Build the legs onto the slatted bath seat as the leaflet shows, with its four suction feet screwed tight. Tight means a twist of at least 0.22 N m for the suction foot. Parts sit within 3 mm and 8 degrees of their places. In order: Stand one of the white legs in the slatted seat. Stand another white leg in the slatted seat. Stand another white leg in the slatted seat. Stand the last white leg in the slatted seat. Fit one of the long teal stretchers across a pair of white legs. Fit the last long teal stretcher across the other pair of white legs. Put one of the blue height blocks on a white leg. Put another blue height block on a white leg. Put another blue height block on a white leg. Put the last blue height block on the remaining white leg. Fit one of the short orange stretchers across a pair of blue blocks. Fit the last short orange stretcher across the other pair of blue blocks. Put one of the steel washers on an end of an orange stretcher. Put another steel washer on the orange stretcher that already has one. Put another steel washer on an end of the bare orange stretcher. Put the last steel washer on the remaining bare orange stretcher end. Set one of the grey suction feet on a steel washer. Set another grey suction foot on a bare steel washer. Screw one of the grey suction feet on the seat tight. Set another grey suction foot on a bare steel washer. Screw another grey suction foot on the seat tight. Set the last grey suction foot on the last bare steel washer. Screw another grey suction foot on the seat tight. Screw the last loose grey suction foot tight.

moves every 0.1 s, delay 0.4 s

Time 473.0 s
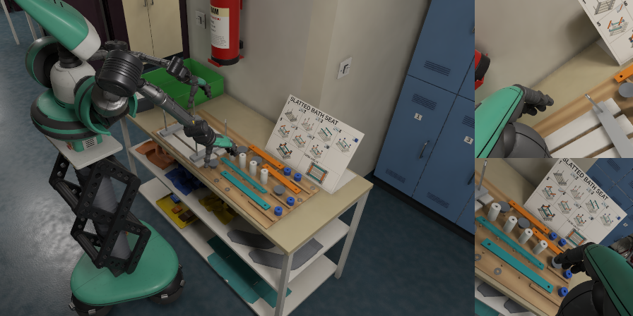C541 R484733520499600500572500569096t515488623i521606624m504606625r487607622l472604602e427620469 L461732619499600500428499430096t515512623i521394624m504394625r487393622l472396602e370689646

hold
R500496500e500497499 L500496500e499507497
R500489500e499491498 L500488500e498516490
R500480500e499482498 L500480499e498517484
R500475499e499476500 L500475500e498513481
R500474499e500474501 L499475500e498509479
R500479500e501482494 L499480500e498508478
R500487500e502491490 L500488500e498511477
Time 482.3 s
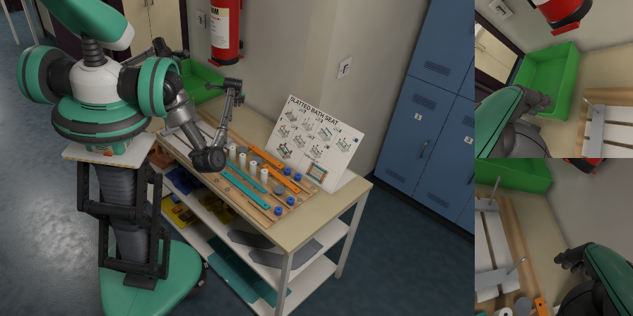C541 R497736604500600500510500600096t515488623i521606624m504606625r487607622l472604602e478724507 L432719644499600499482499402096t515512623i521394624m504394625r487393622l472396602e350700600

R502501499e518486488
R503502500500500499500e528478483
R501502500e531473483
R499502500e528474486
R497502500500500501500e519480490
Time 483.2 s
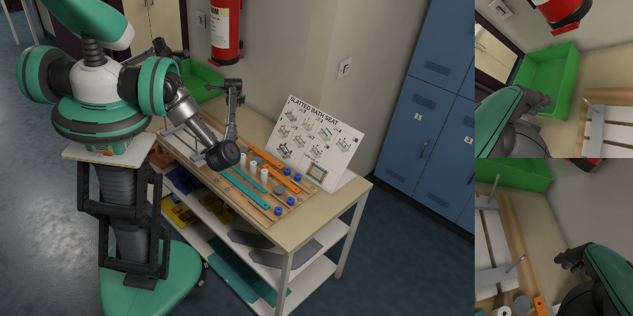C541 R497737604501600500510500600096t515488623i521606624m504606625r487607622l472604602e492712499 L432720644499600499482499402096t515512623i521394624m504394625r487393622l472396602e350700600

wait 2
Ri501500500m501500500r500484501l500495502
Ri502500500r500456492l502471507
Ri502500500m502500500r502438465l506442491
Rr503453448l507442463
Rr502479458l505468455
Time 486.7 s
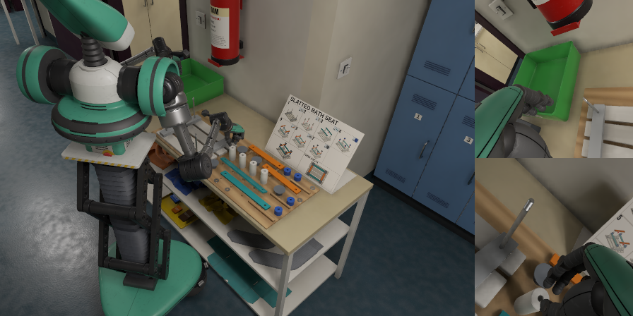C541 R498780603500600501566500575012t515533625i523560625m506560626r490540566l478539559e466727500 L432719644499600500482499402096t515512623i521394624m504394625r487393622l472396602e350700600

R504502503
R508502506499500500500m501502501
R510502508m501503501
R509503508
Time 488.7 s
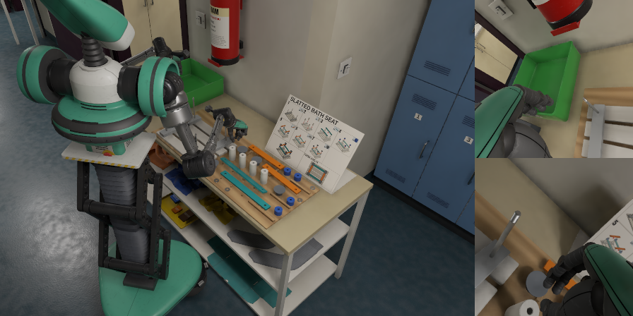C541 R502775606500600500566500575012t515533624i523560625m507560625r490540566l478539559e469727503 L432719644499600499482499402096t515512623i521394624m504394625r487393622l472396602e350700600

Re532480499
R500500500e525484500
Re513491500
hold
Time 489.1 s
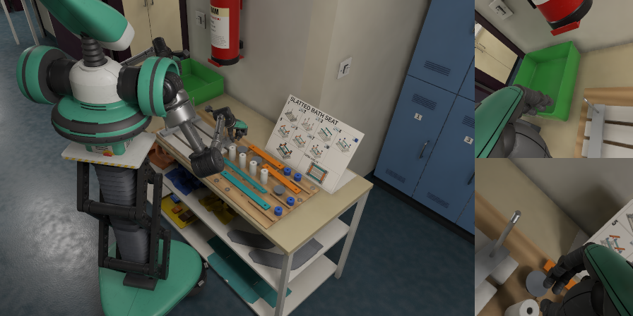C541 R502775606500600500566500575012t515533624i523560625m507560625r490540566l478539559e477723502 L432720644499600499482499402096t515512623i521394624m504394625r487393622l472396602e350700600

hold
hold
R500491500
R500480500
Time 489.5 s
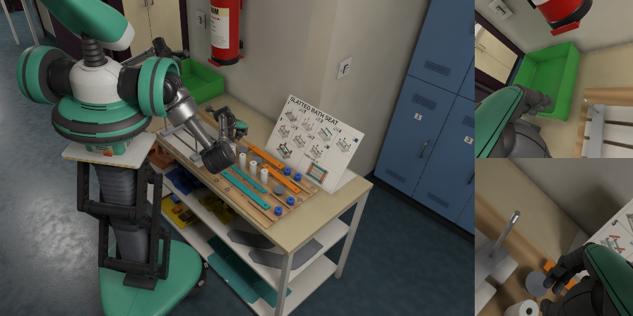C541 R501775606500600500566500575012t515533624i523560625m507560625r490540566l478539559e487717502 L432719644499600499482499402096t515512623i521394624m504394625r487393622l472396602e350700600

R500466500
R500458500
R500452500
R500450500
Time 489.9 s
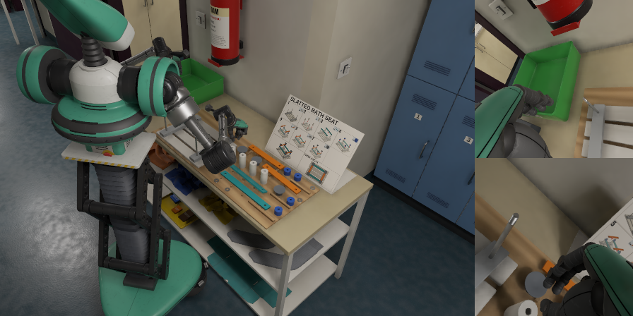C541 R502773606500600500566500575012t515533624i523560625m507560625r490540566l478539559e487717502 L432720644499600499482499402096t515512623i521394624m504394625r487393622l472396602e350700600

R500450500e514490506
R501453501e514490508
R501462501e510492508
R500472501500500500500e507495507
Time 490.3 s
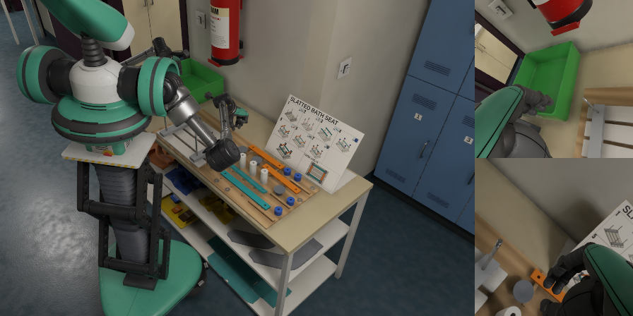C541 R501753606500600500566500575012t515533624i523560625m507560625r490540566l478539559e491713501 L432719644499600499482499402096t515512623i521394624m504394625r487393622l472396602e350700600

R499485500
hold
hold
hold
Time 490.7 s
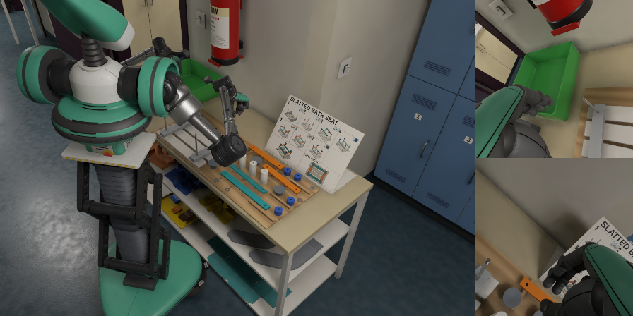C541 R502737606500600500565500576012t515533624i523560625m507560625r490540566l478539559e496710504 L432719644499600500482499402096t515512623i521394624m504394625r487393622l472396602e350699600

hold
R499500499499498500500
R497502498498492501500e498500497
R495504498497484502500e496502495
R493505497497478502500e495503492
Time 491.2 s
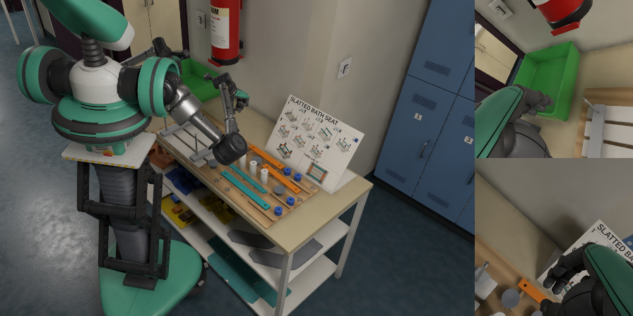C541 R501736606500600500566500576012t515533624i523560625m507560625r490540566l478539559e496710505 L432719644499600499482499402096t515512623i521394624m504394625r487393622l472396602e350700600

R492503496498473501500e495502491
R493502496500472501500e494502490
R495499498503474501500e494502490
R496499499504479500500e495502491
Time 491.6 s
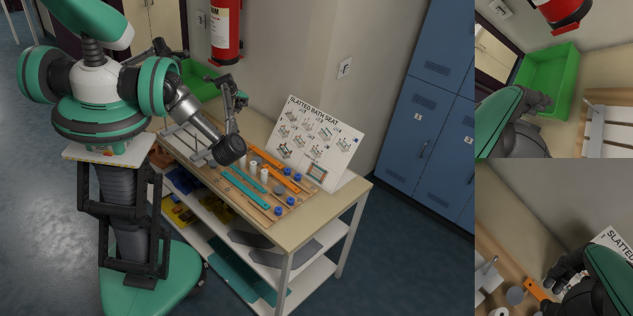C541 R500737605499600497553503585012t515533624i523560625m507560625r490540566l478539559e496710504 L432719644499600500482499402096t515512623i521394624m504394625r487393622l472396602e350700600

R498498499503486499500e497501494
R499499499502493500500
hold
hold
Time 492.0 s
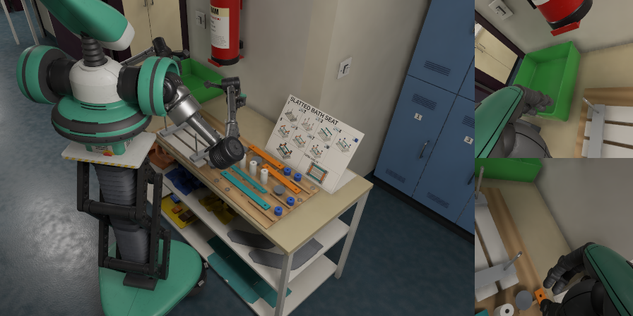C541 R497737604499600498519502598012t515533624i523560625m507560625r490540566l478539559e493711500 L432719644499600499482499402096t515512623i521394624m504394625r487393622l472396602e350700600

R500501500
R500507500500503500500
R500515500500507500500
R500526499500512499500
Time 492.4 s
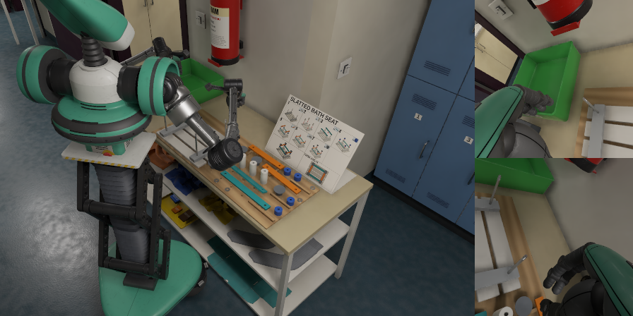C541 R497737604500600500509500600012t515533624i523560625m507560625r490540566l478539559e492711498 L432719644499600499482499402096t515512623i521394624m504394625r487393622l472396602e350700600

R500534498500516499500
R500538498500517500500
R500538499500517500500
R500538499500518499500
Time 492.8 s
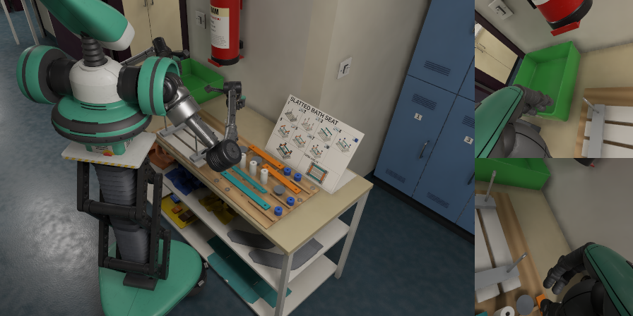C541 R497741604500600500516500599012t515533624i523560625m507560625r490540566l478539559e491712498 L432719644499600499482499402096t515512623i521394624m504394625r487393622l472396602e350700600

R500538499500518499500
R500538499501517499500
R501537499501517499500
R500530499500514499500
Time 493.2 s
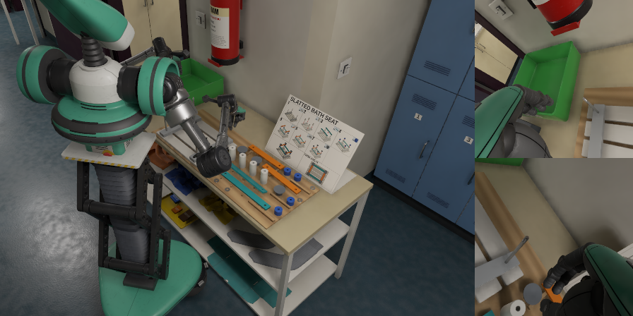C541 R497757603500600500539500592012t515533624i523560625m507560625r490540566l478539559e483718497 L432719644499600500482499402096t515512623i521394624m504394625r487393622l472396602e350700600

R500521499500510500500
R500511500500505500500
hold
R500500500
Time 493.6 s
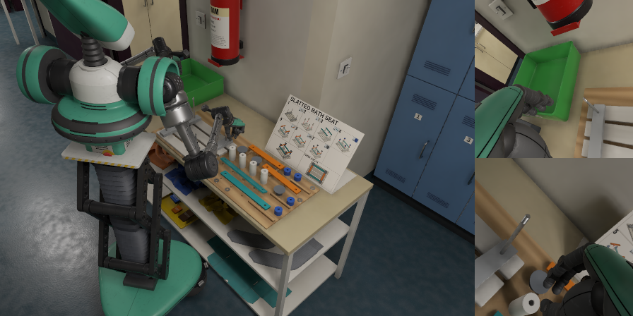C541 R498772603500600501560499580012t515533624i523560625m507560625r490540566l478539559e472725498 L432719644499600500482499402096t515512623i521394624m504394625r487393622l472396602e350700600

hold
R500501500
R501509499
R501517499500501499500
R501518499
R500514500
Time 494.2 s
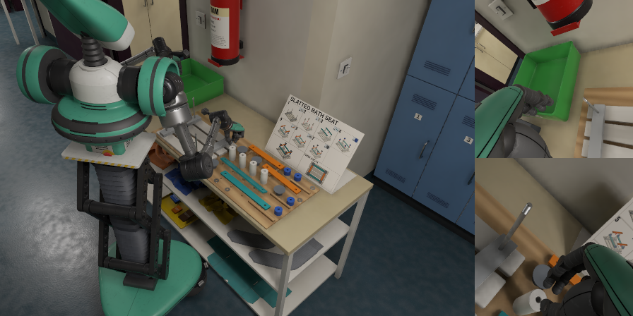C541 R498776603500600501565500576012t515533624i523560625m507560625r490540566l478539559e467727500 L432719644499600500482499402096t515512623i521394624m504394625r487393622l472396602e350700600

R500507500
R500503500
R503503502
R507502506m500502501
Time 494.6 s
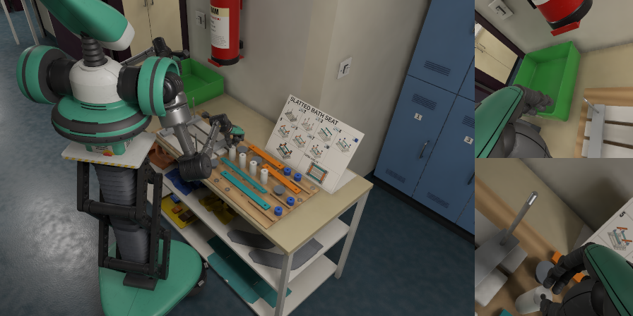C541 R498782603501600500566499575012t515533624i523560625m507560625r490540566l478539559e466727500 L432719644499600499482499402096t515512623i521394624m504394625r487393622l472396602e350700600

R509502508
R510503508
R507505505
R504504502t500505499m500499499
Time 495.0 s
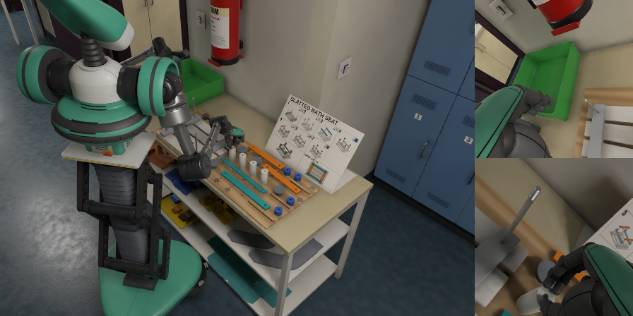C541 R499783603501600501566499575012t515532625i523560625m506559625r490540566l478539559e466728502 L431719644499600500482499402096t515512623i521394624m504394625r487393622l472396602e350700600

R501498499t501506499m500499500
R501489499t501507499
R500482499t501505499
R499479499t501500500
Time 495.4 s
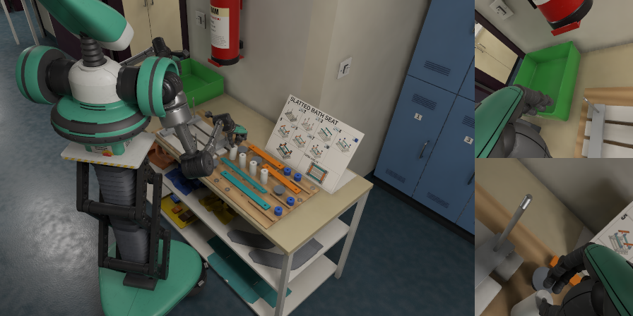C541 R502782606501600501566499575017t514529625i523560625m507561626r490540566l478539559e468728504 L431719644499600500482500402096t515512623i521394624m504394625r487393622l472396602e350700600

R498486499t500498501
Rt500497501
hold
hold
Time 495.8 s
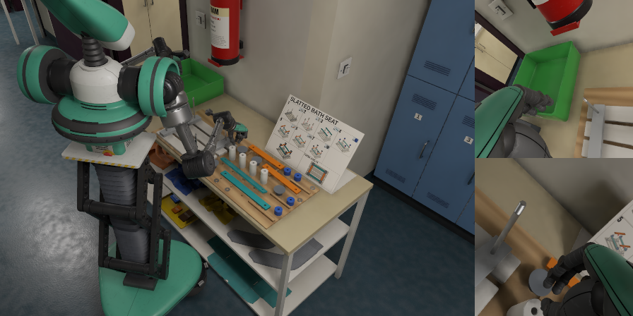C541 R502777606501600500566499575010t515536624i523560625m507560626r490540566l478539559e469727503 L432720645499600499482499402096t515512623i521394624m504394625r487393622l472396602e350700600

hold
hold
Re510496497
R500499500e523490496
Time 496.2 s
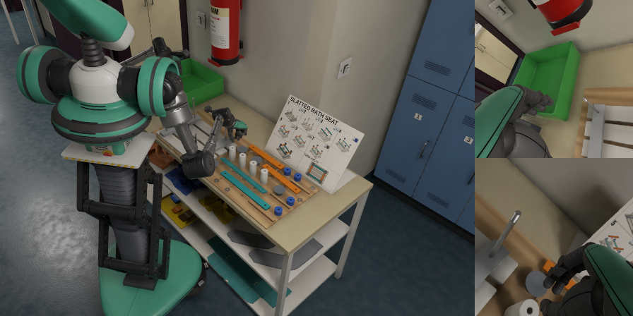C541 R502775606501600500566499575012t515533625i523560625m507560626r490540566l478539559e469727503 L432719644499600500482499402096t515512623i521394624m504394625r487393622l472396602e350700600

R501499500e531485495
Re532482497
Re531481498
R501500499e527482500
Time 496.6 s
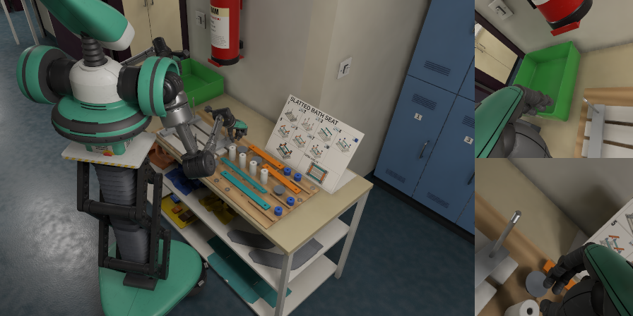C541 R501775606501600501566499575012t515533625i523560625m507560626r490540566l478539559e470727503 L432719644499600499482499402096t515512623i521394624m504394625r487393622l472396602e350700600

Re516489500
hold
hold
R500498500
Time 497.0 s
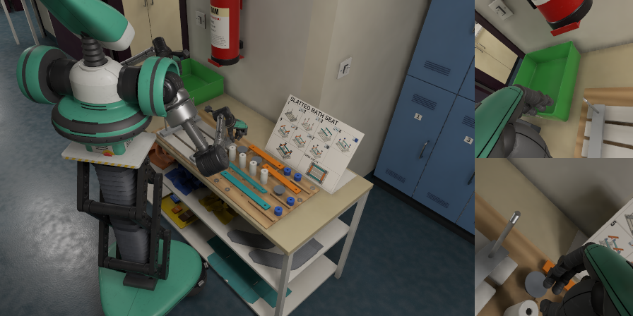C541 R502775606501600501566499575012t515533625i523560625m507560626r490540566l478539559e482720501 L432719644499600500482499402096t515512623i521394624m504394625r487393622l472396602e350700600

R500490500
R500480500
R500467500
R500458500
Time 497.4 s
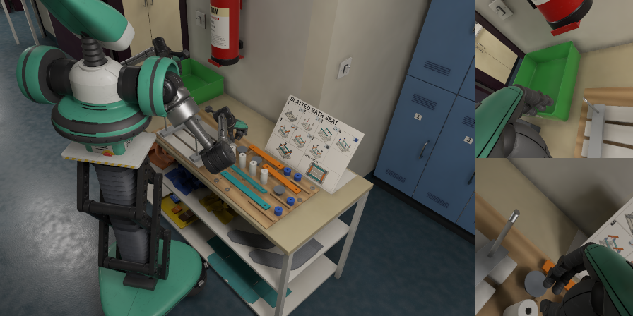C541 R502775606501600500566499575012t515533625i523560625m507560626r490540566l478539559e486717501 L432719644499600499482499402096t515512623i521394624m504394625r487393622l472396602e350700600

R500452501e513489501
R500450501500500500500e514489504
R500450501e513490506
R500454500e512492508
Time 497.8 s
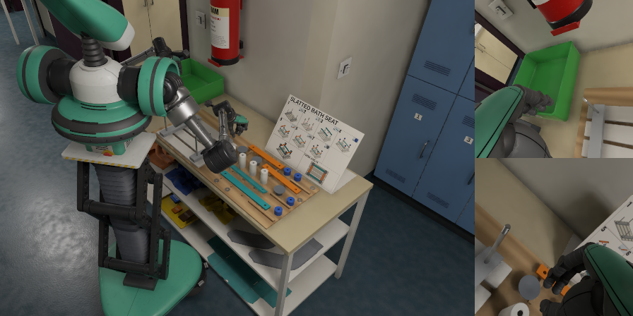C541 R502763605501600501566499575012t515533625i523560625m507560626r490540566l478539559e489715501 L432719644499600499482499402096t515512623i521394624m504394625r487393622l472396602e350700600

R500462500
R500473500
R500485500
hold
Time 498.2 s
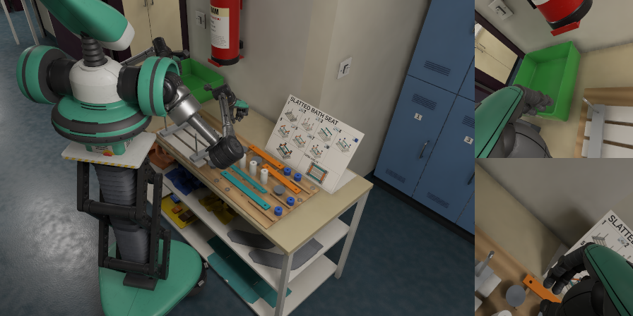C541 R502745606501600501566499575012t515533625i523560625m507560626r490540566l478539559e493712502 L432720644499600499482499402096t515512623i521394624m504394625r487393622l472396602e350700600

R500499500
hold
hold
R499500500499498500500
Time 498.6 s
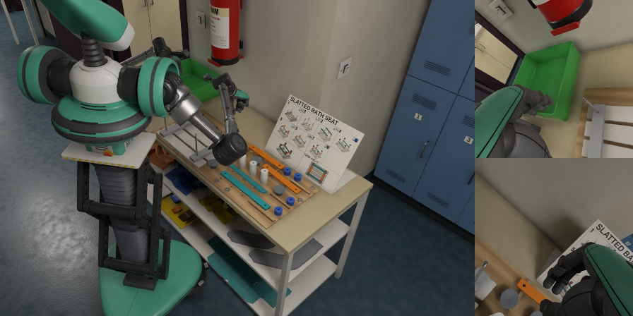C541 R502736605501600501566499575012t515533625i523560625m507560626r490540566l478539559e496710504 L432719644499600499482499402096t515512623i521394624m504394625r487393622l472396602e350700600

R497502499498492501500e499500498
R495504498497484502500e496502495
R493505497497478503500e495503492
R492503497498474502500e495502491
R492501497500472501500e494502491
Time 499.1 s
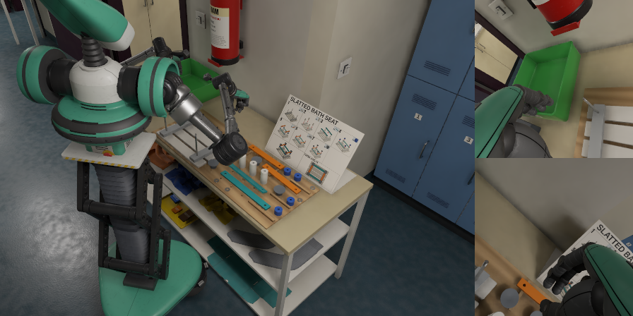C541 R501736605501600500564500577012t515533625i523560625m507560626r490540566l478539559e496709504 L432719644499600499482499402096t515512623i521394624m504394625r487393622l472396602e350700600

R494499497502474501500e494502491
R496499498503479500500e495502492
R498498499503485500500e497502494
R499498500502492500500
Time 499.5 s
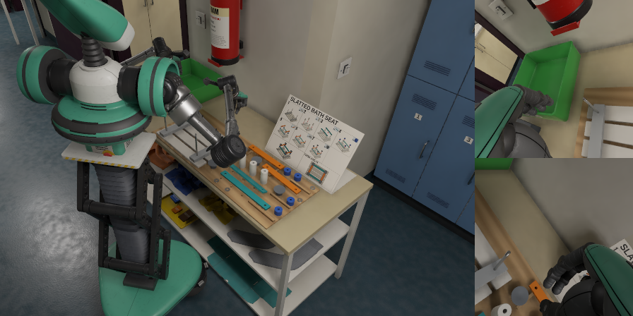C541 R498737604499600496537504593012t515533625i523560625m507560626r490540566l478539559e495710502 L432719644499600499482499402096t515512623i521394624m504394625r487393622l472396602e350700600

hold
hold
R500508500500504500500
R501516499500508500500
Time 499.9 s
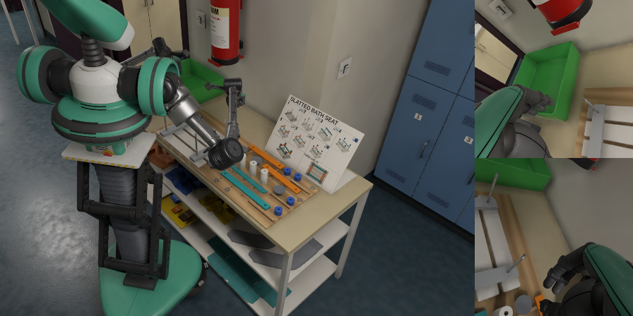C541 R497737604500600500510500600012t515533625i523560625m507560626r490540566l478539559e493711499 L432720644499600499482499402096t515512623i521394624m504394625r487393622l472396602e350700600

R501527499500512500500
R500534498501515500500
R500538498501517499500
R500539498500518499500
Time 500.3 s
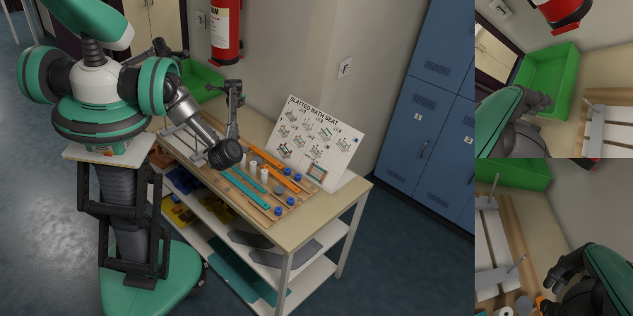C541 R497739604500600500513500599012t515533625i523560625m507560626r490540566l478539559e492711499 L432719644499600499482499402096t515512623i521394624m504394625r487393622l472396602e350700600

R500539499500518499500
R500539499500518499500
R500538499500517499500
R500536499500516500500
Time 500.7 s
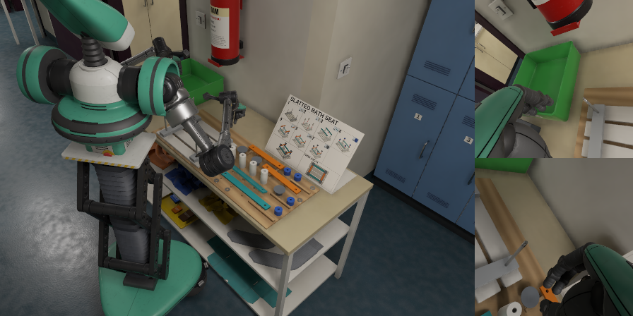C541 R498753603500600501534500594012t515533625i523560625m507560626r490540566l478539559e485716496 L432719644499600499482499402096t515512623i521394624m504394625r487393622l472396602e350700600

R500530499501514500500
R500522499501510499500
R500512499500506499500
hold
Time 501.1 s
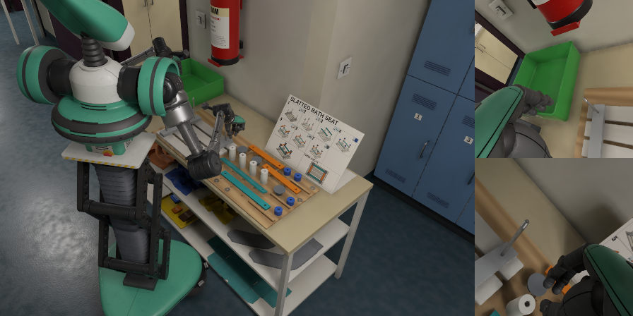C541 R498770603500600500558500581012t515533625i523560625m507560626r490540566l478539559e472725498 L432719644499600500482499402096t515512623i521394624m504394625r487393622l472396602e350700600

hold
hold
R500509500500499500500
R500517500
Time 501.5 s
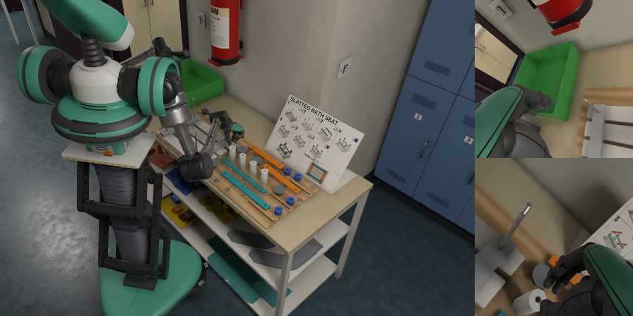C541 R498776603500600501566499575012t515533625i523560625m507560626r490540566l478539559e467727499 L432719644499600500482499402096t515512623i521394624m504394625r487393622l472396602e350700600

R500519500
R500513500
R500507500
R500503500m500501500
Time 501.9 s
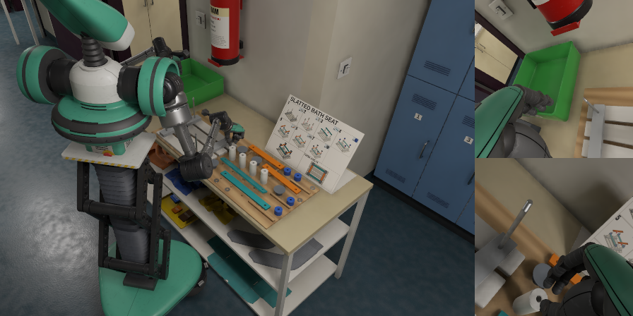C541 R498779603500600501566499575012t515533625i523560625m507560626r490540566l478539559e467727500 L432719644499600500482499402096t515512623i521394624m504394625r487393622l472396602e350700600

R503503503
R507502506
R510502508t500501499m500502501
R510503508t500503499
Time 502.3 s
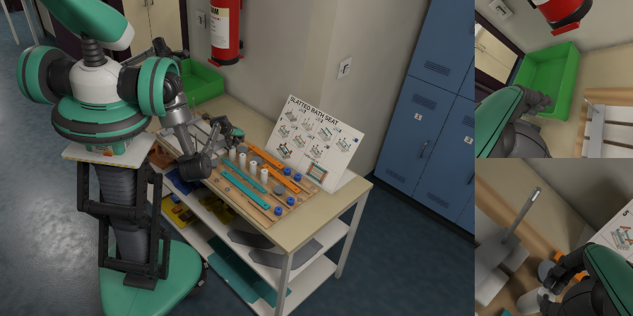C541 R498783603501600501565499576012t515533625i523560625m506559625r490540566l478539559e466727500 L432719644499600500482499402096t515512623i521394624m504394625r487393622l472396602e350700600

R507504505
R504504502t501505499
R502498500t501506499
R501489499t501507499
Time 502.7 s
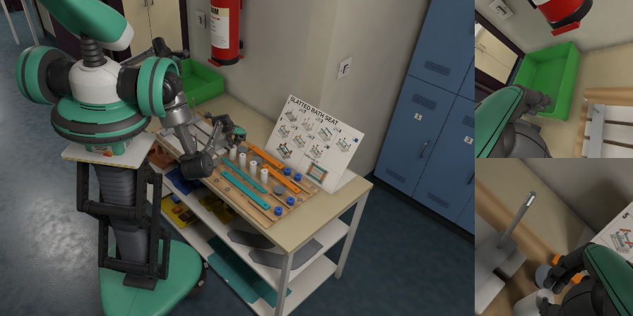C541 R501782605500600501565499576016t515530625i523560625m506561625r490540566l478539559e467728503 L431719644499600500482500402096t515512623i521394624m504394625r487393622l472396602e350700600

R500481499t501505499
R498479499t500499500
R498486499
hold
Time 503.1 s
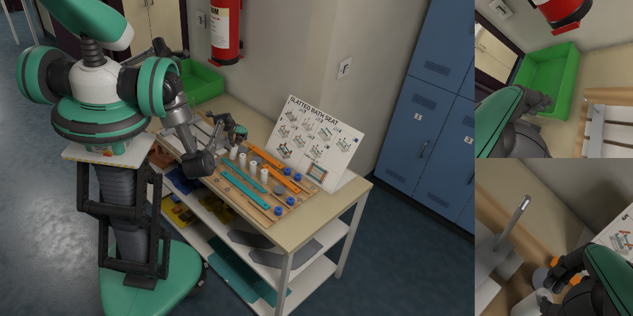C541 R502781606500600500565500576012t515533624i523560625m506561625r490540566l478539559e469728504 L432720644499600500482499402096t515512623i521394624m504394625r487393622l472396602e350700600

hold
hold
hold
hold
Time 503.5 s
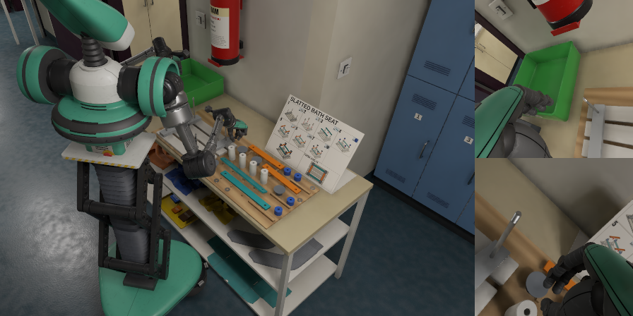C541 R502775606500600501565499576012t515534624i523560625m506561625r490540566l478539559e469727503 L432719644499600500482499402096t515512623i521394624m504394625r487393622l472396602e350700601

hold
hold
hold
hold
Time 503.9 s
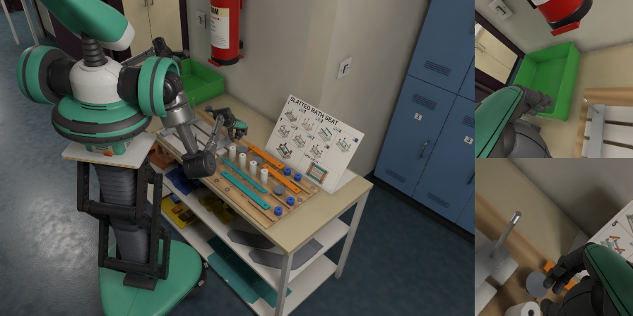C541 R502775606500600501565499576012t515533624i523560625m506561625r490540566l478539559e469727503 L432720644499600499482499402096t515512623i521394624m504394625r487393622l472396602e350700600

hold
Re507496498
Re519491496
R501499500e528486496
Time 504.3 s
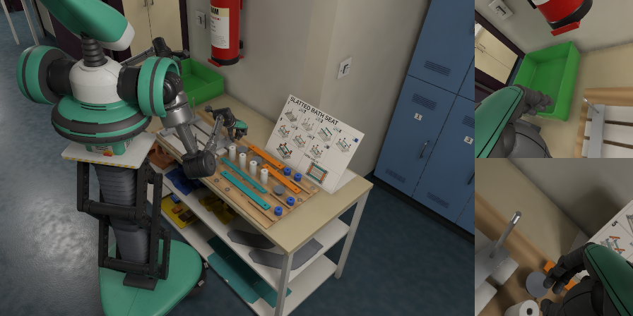C541 R502775606500600501565499576012t515533624i523560625m506561625r490540566l478539559e469727503 L432719644499600499482499402096t515512623i521394624m504394625r487393622l472396602e350700600

Re532483497
R501499500e532481498
Re529481500
R500500499
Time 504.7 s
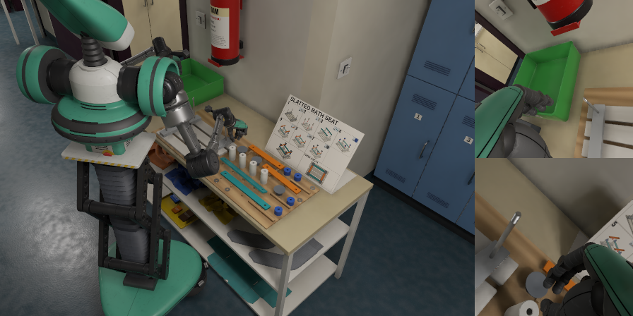C541 R501775606501600501565499576012t515533624i523560625m506561625r490540566l478539559e476724502 L432720644499600500482499402096t515512623i521394624m504394625r487393622l472396602e350700600

hold
hold
hold
R500491500e505496499
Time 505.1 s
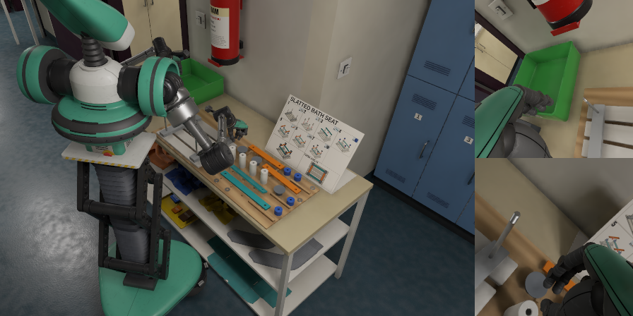C541 R502775606501600501565499576012t515533624i523560625m506561625r490540566l478539559e485718501 L432719644499600499482499402096t515512623i521394624m504394625r487393622l472396602e350700600

R500480500
R501466500
R500458500
R500451501
